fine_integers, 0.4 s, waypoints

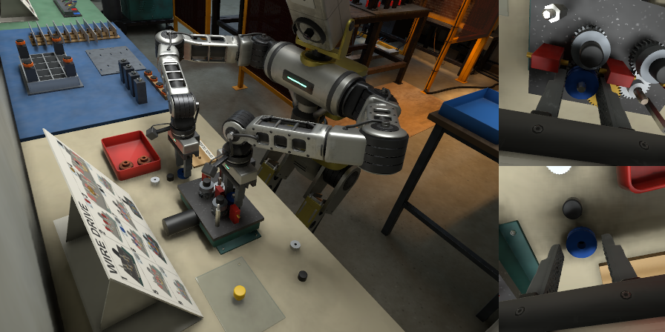R 428 -112 850, 1 0 -100, -14 -99 0, 47. L 425 117 908, -1 0 -100, -14 -99 0, 37. Base. Camera 857 584 1517, -56 -55 -62, -75 65 10
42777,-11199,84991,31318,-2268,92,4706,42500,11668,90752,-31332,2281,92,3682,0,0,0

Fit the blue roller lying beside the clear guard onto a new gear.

42842,-11206,83416,31329,-2273,86,4706,42495,11665,90694,-31338,2279,91,2688,-2,2,-2
